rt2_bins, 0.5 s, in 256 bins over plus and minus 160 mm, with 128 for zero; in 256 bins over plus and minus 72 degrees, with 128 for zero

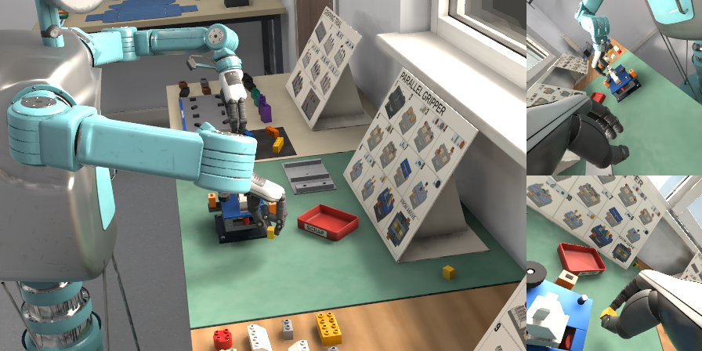R 469 -93 54, 5 -2 -100, 93 -36 5, 0, tips 15 37 124, 16 60 125, 6 44 65. L 450 302 132, 0 1 -100, -19 98 1, 20, tips 15 -29 124, 24 -64 126, 6 -65 125. Base. Camera 301 -1359 773, 11 90 -42, 99 -15 -6

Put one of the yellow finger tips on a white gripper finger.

0 141 136 150 128 128 154 255 128 128 128 128 128 128 128 128 128 128 128 128 128 128 128 200 128 128 128 128 128 128 128 128 128 128 128 128
